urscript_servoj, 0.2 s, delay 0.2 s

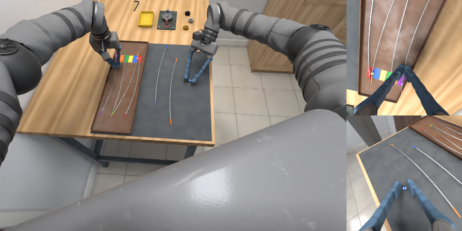R joints 63 45 -77 64 -100 111 -149, 507 -266 23, -41 55 -73, 80 59 0, 18. L joints 84 -5 -118 31 -93 76 -2, 706 16 19, 11 -3 -99, 27 96 0, 0. Camera 80 -23 605, 43 -17 -89, -36 -93 0
servoj([1.1054, 0.7832, -1.3517, 1.1193, -1.7412, 1.9436, -2.5921]) # right
rq_move(218) # right
servoj([1.4690, -0.0922, -2.0532, 0.5451, -1.6269, 1.3348, -0.0297]) # left
rq_move(255) # left

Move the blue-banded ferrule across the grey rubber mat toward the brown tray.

servoj([1.0978, 0.7789, -1.3516, 1.1134, -1.7404, 1.9360, -2.5934]) # right
servoj([1.4548, -0.1145, -2.0545, 0.4914, -1.6200, 1.3563, -0.0686]) # left
